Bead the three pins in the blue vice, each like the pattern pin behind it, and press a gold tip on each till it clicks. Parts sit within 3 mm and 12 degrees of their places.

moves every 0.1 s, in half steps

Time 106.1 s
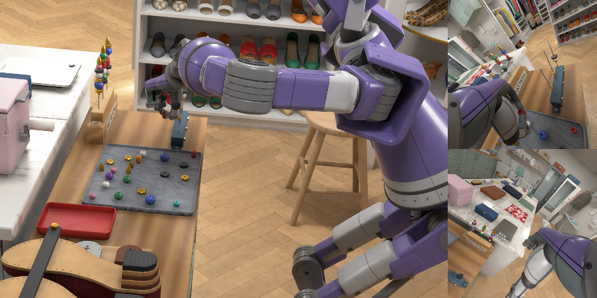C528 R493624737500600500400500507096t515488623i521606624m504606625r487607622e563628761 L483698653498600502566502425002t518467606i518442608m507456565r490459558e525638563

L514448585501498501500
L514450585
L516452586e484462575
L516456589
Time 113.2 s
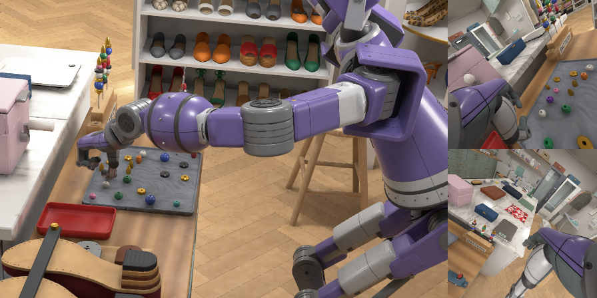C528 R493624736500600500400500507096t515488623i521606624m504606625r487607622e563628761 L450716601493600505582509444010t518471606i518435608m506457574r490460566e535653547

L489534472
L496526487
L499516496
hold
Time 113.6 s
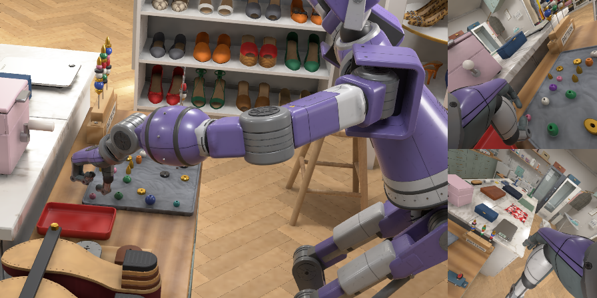C528 R493624737500600500400500507096t515488623i521606624m504606625r487607622e563628761 L449722597492600505582509444010t518471606i518435608m506457574r490460566e535656547

L499502501
hold
L500500500
L500500500
L500508500
L500516500
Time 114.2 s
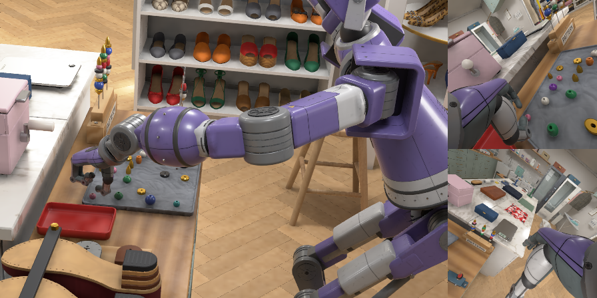C528 R493624737500600500400500507096t515488623i521606624m504606625r487607622e563628761 L448723597492600505582509444010t518471606i518435608m506457574r490460566e535657547

L500518500e496502504
L500518500501498501500e497500503
L500516500
L501512501
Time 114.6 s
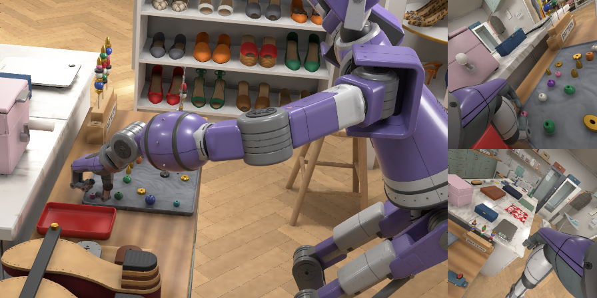C528 R493624737500600500400500507096t515488623i521606624m504606625r487607622e563628761 L448726597492600505583510445010t518471606i518435608m506457574r490460566e534658548

hold
L500502500
hold
hold
Lt500497500i500503500
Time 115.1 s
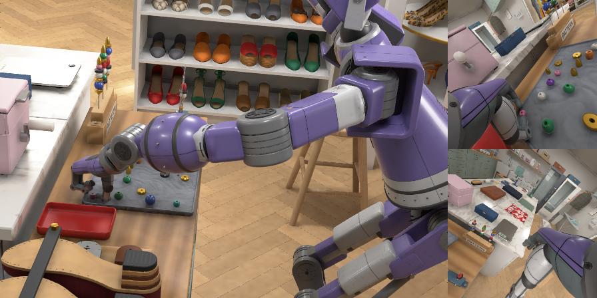C528 R493624737500600500400500507096t515488623i521606624m504606625r487607622e563628761 L448727597492599505583510445010t518471606i518435608m506457574r490460566e534658548

Lt500495500i501505500
hold
Li501505500
Li500505500
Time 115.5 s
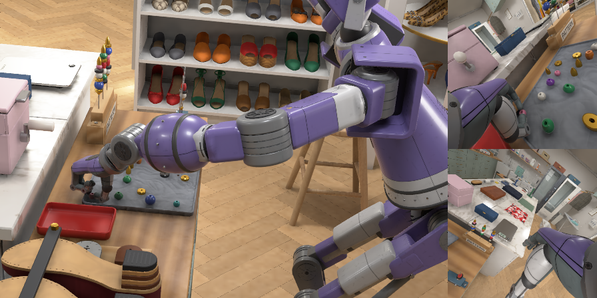C528 R493624737500600500400500507096t515488623i521606624m504606625r487607622e563628761 L448727597492599505583510445002t518466607i519441608m506457574r490460566e534658548

Lt500499500i500505500
Lt500501499i500501499
Lt501498498i501503498m500500498r500499498
L500500500m500500497r500500497
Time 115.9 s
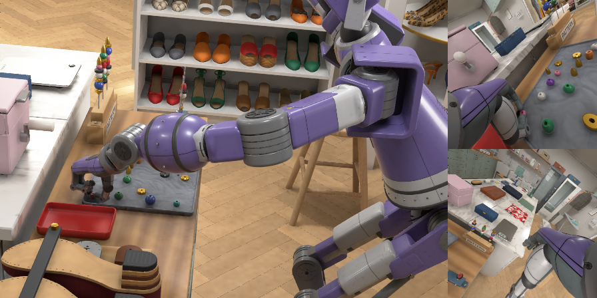C528 R493624737500600500400500507096t515488623i521606624m504606625r487607622e563628761 L448727597492600505583510445002t518467606i519442608m506456573r490459565e534658548

L500488500t500496498i500504498m500500497r500500497
L501474504t500496498m500500497r500500497
L506456517500502500500m500500497r500500497
L513446535i501504498m500500497r500500497
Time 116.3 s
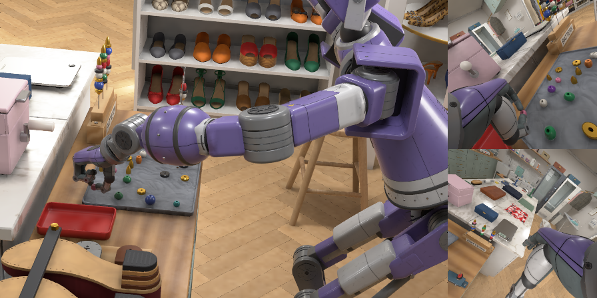C528 R493624737500600500400500507096t515488623i521606624m504606625r487607622e563628761 L449720599492599506582510444002t518467606i518442608m506456569r490460561e535656547

L524446561500504500500
L534456579m500500497r500499498e489466511
L537460591501506499500e484468518
L538464592500506497500e483474523
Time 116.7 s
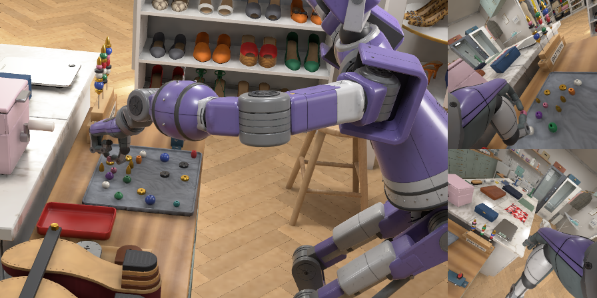C528 R493624737500600500400500507096t515488623i521606624m504606625r487607622e563628761 L456711616492600506581510442002t518466606i519442608m506456566r490459558e533649549

L537464593500506500500m500499498r500499499e480474528
L540468596500506500500
L537466593500508500500
L538466592501508499500
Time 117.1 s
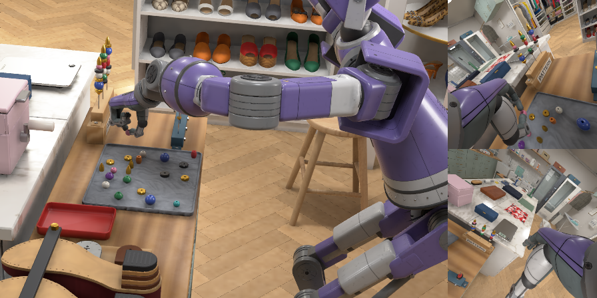C528 R493624737500600500400500507096t515488623i521606624m504606625r487607622e563628761 L464704636492600506578510438002t518466606i519442608m506455564r490458558e528644556

L537466591501506499500e476480544
L538466595500506500500e475474551
L538466595500508500500e475474557
L538466595500508500500e476476561
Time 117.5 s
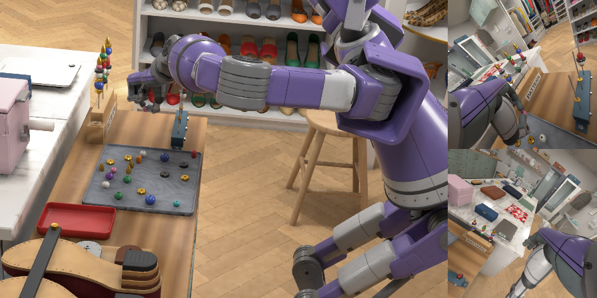C528 R493624737500600500400500507096t515488623i521606624m504606625r487607622e563628761 L472696656493600507574510434002t518466606i519442608m506455564r490458558e523640566

L538464592500506500500e477478565
L538468592500506500500e480478568
L537464593500508500500e483478571
L538466592500506500500e487478572
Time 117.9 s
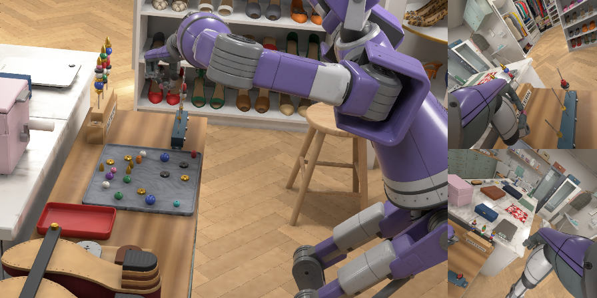C528 R493624737500600500400500507096t515488623i521606624m504606625r487607622e563628761 L480689676493600506571509430002t518466606i519442608m506455564r490458558e519635581

L538466592500506500500e492476576
L538466595501506499500e494478582
L538470592501506499500e499480581
L535476586501504501500
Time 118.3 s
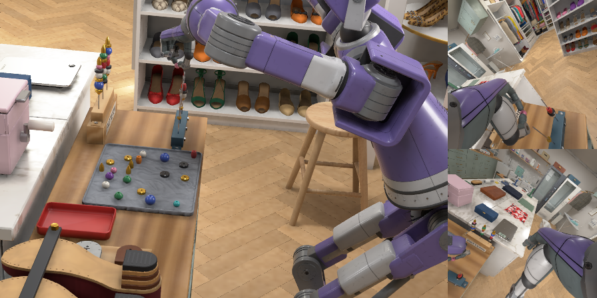C528 R493624737500600500400500507096t515488623i521606624m504606625r487607622e563628761 L488683695494600507568509428002t518466606i519442608m506455564r490458558e518630597

L530488572501504501500
L523504557
L513514530
L506518511
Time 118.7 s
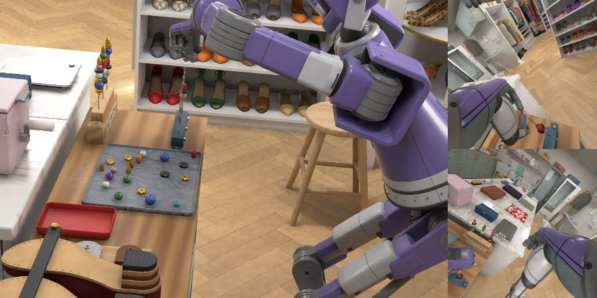C528 R493624737500600500400500507096t515488623i521606624m504606625r487607622e563628761 L492684705494600507568509427002t518466606i519442608m506455564r490458558e518630608

L501514501
L500508500
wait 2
L499500499
hold
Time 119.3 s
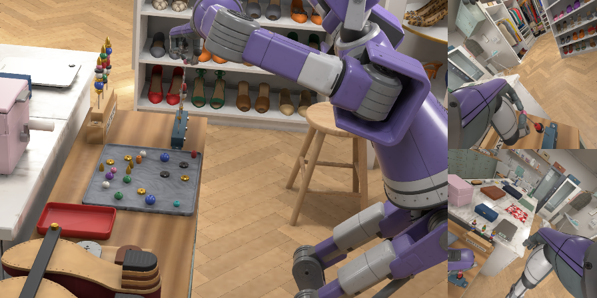C528 R493624737500600500400500507096t515488623i521606624m504606625r487607622e563628761 L492685705494600508567510427002t518466606i519442608m506455564r490458558e518631608

hold
L497502500
L496504499
L499508499
L500508500
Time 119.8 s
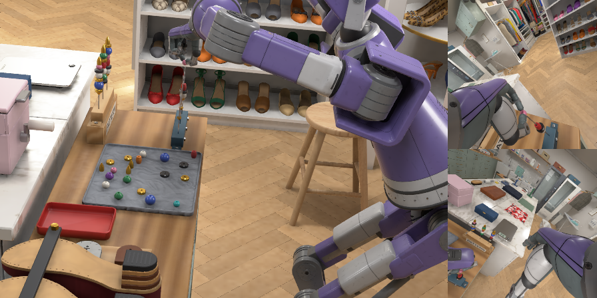C528 R493624737500600500400500507096t515488623i521606624m504606625r487607622e563628761 L492686705494600508567510427002t518466606i519442608m506455564r490458558e517632608

L500508500
L500508500
L500508500
L500506500
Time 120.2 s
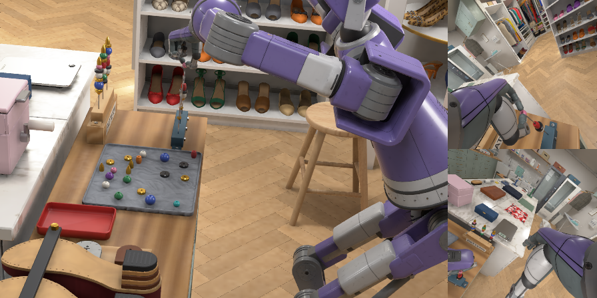C528 R493624737500600500400500507096t515488623i521606624m504606625r487607622e563628761 L492688705494600508567510427002t518466606i519443608m506455564r490458558e517633608

L500508500
L500510500t500498500i500502500
L500512500t499500502i499500502m500501510r500502508
Lt500498502i500503502
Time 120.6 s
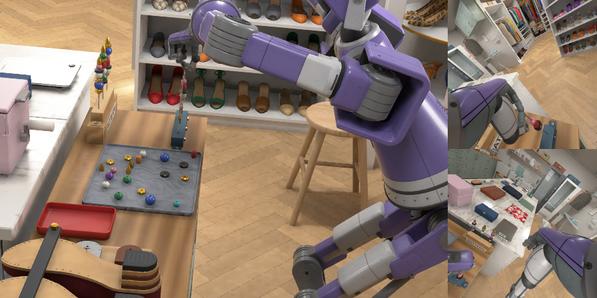C528 R493624737500600500400500507096t515488623i521606624m504606625r487607622e563628761 L492690705494600507567510427000t518463605i519446607m506456566r490459559e517634608

Lt500497501
L500500500t500500501i500497500r500500502
Lt500507500i499489499
Lt500514500i498482498
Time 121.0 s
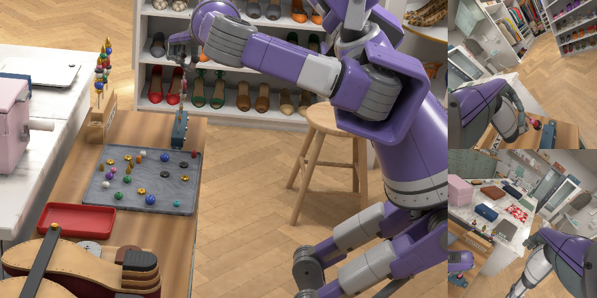C528 R493624737500600500400500507096t515488623i521606624m504606625r487607622e563628761 L492690705494600507567509427000t518463607i519443608m506456574r490460566e517634608

Lt499513500i498487500
Lt499508500i499494500
hold
hold
L500498500
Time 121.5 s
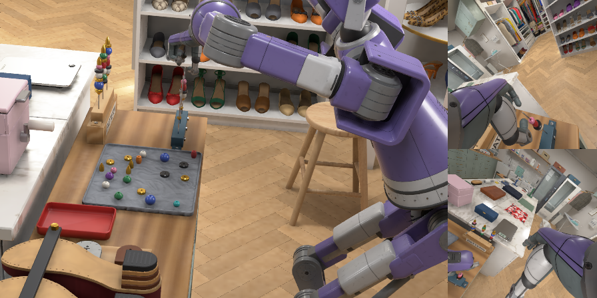C528 R493624737500600500400500507096t515488623i521606624m504606625r487607622e563628761 L492690705494600508567510427017t517476606i517431607m506456574r490460566e517634608

L500494500
L494484492
L489476480
L476476456
